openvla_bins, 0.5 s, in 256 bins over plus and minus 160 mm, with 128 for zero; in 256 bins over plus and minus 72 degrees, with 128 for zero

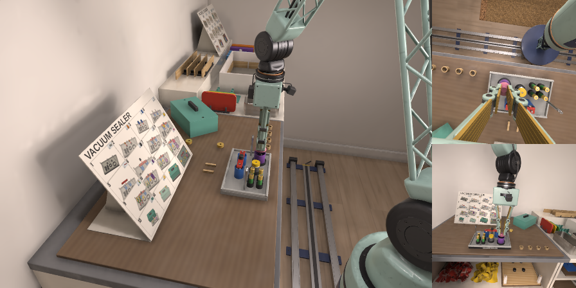R 161 -5 1033, -2 84 55, -21 53 -82, 16. Base. Camera 674, 2 -84 -55

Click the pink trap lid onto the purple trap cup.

128 130 130 128 128 128 0 128 128 128
